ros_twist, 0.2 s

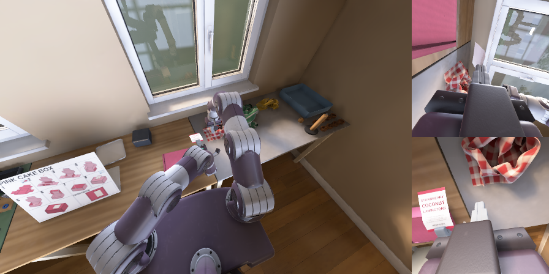R 561 -267 932, 1 -1 -100, 0 -100 1, 0. L 508 -147 922, 98 0 -19, 19 -1 98, 0. Base. Camera 12 -27 1678, 55 -19 -81, -33 -94 0

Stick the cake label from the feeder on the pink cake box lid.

right_twist: {linear: {x: 0.000, y: 0.000, z: 0.000}, angular: {x: 0.00, y: 0.00, z: 0.00}}
right_gripper: {position: 0.000}
left_twist: {linear: {x: -0.014, y: -0.026, z: -0.001}, angular: {x: 0.00, y: 0.00, z: 0.00}}
left_gripper: {position: 0.000}
cmd_vel: {linear: {x: 0.000, y: 0.000}, angular: {z: 0.00}}
